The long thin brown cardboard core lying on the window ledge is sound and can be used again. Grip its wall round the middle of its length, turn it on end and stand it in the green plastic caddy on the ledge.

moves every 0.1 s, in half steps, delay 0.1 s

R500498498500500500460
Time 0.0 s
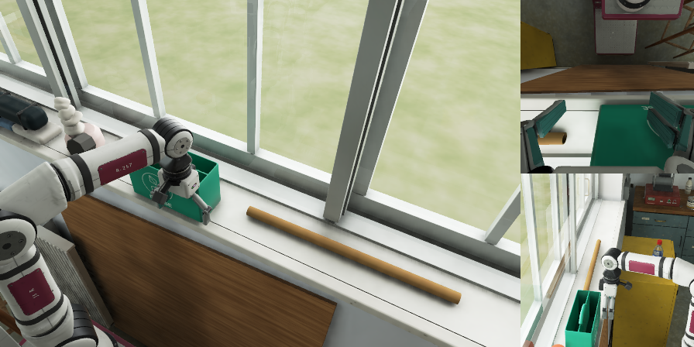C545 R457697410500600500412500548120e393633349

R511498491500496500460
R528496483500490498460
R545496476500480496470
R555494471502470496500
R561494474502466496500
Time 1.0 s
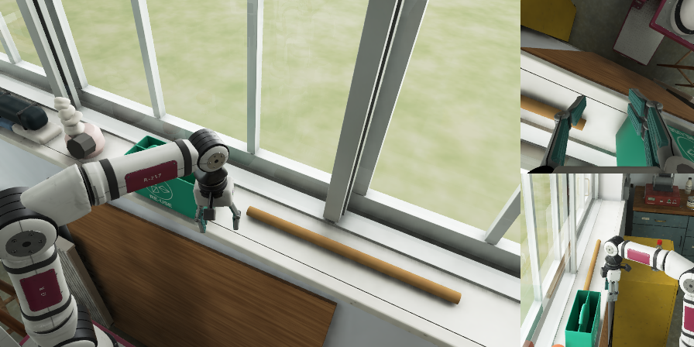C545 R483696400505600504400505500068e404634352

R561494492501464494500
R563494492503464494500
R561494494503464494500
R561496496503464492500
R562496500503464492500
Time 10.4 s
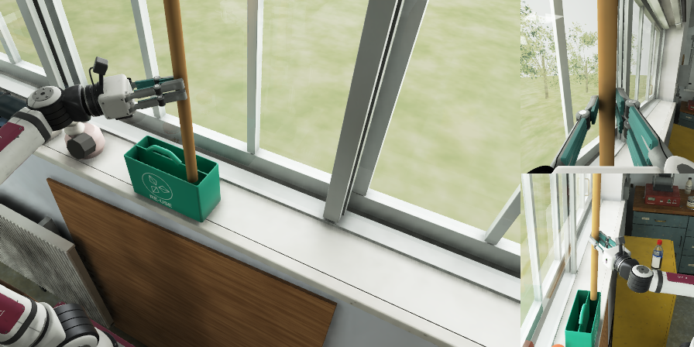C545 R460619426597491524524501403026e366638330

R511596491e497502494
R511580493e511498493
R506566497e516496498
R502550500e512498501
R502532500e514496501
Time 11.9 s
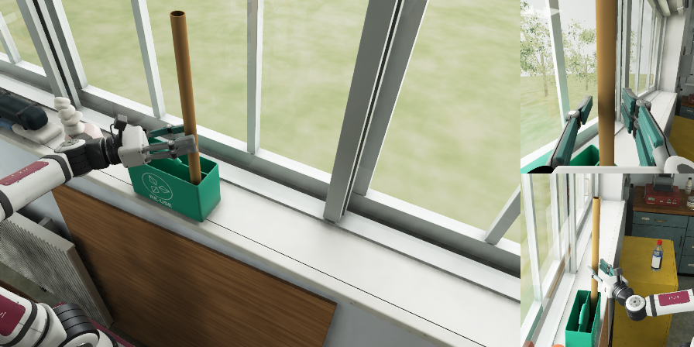C545 R461646424597492523524501403069e369637329

hold
hold
hold
hold
hold
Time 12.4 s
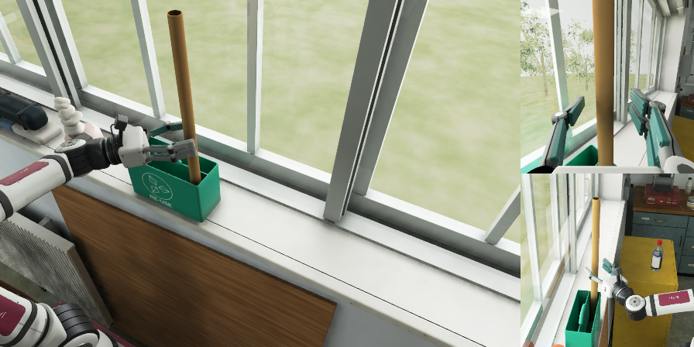C545 R462646424597492523524501403073e369637329

hold
R502498498
hold
hold
hold
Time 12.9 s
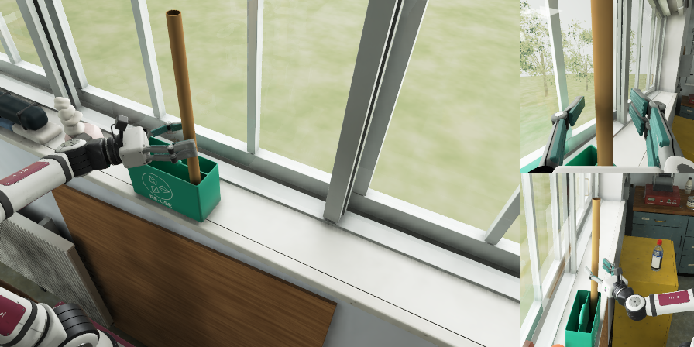C545 R462646424597492523524501403073e369637329

hold
hold
Re515498495
Re523498492
Re523498492
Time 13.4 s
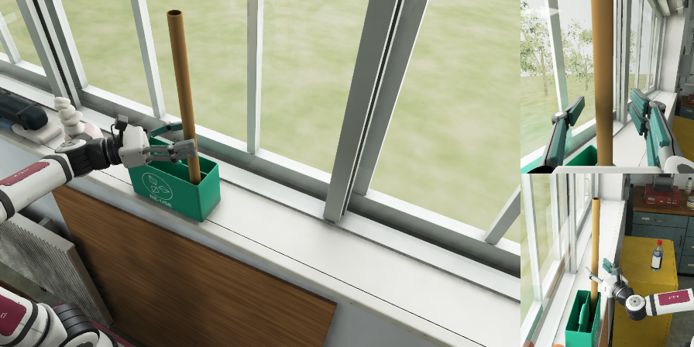C545 R462646424597492524524501403073e372637328

R492498497500500500540
R471494491500500500540
R447490485500500500540
R430488481500500500530e496508463
R428490481e516506463
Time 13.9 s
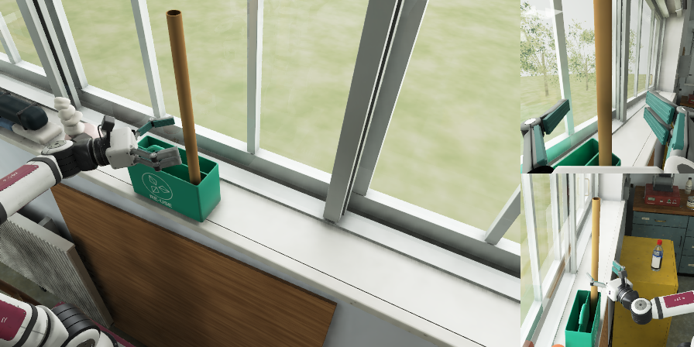C545 R451645421597492524524501403120e371639322

R445490486e523504474
R467494491e520502486
R486496495
hold
hold
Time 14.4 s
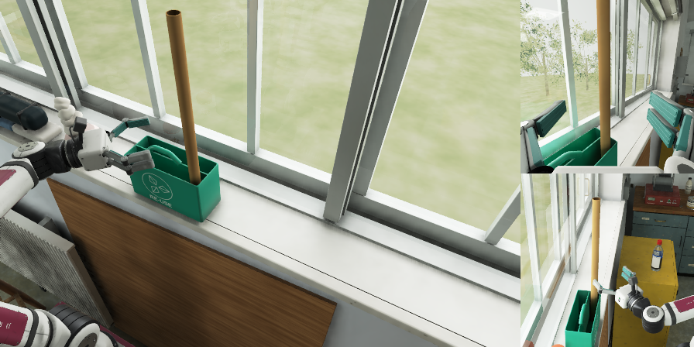C545 R442644419597492524524501403120e375639317

hold
hold
hold
hold
hold
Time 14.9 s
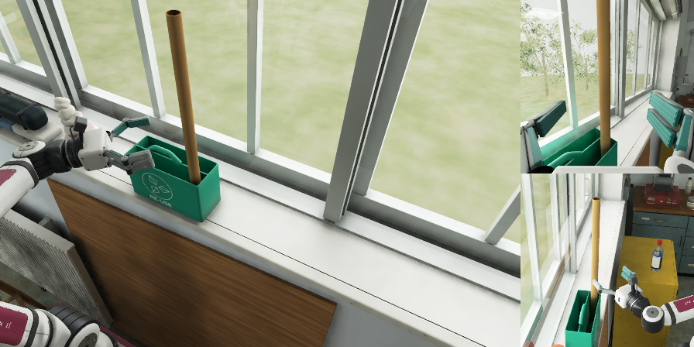C545 R442644419597492524524501403120e375639317

hold
hold
hold
hold
hold
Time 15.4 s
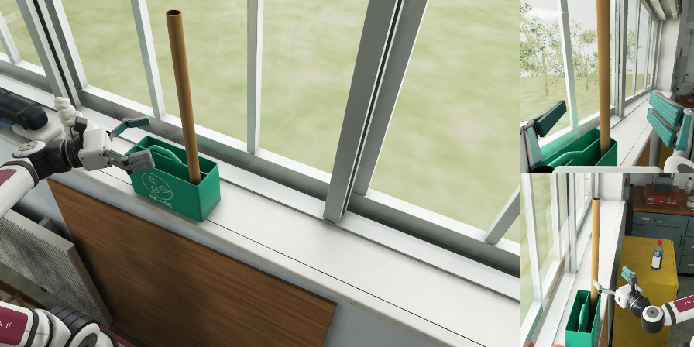C545 R442644419597492524524501403120e375639317

done
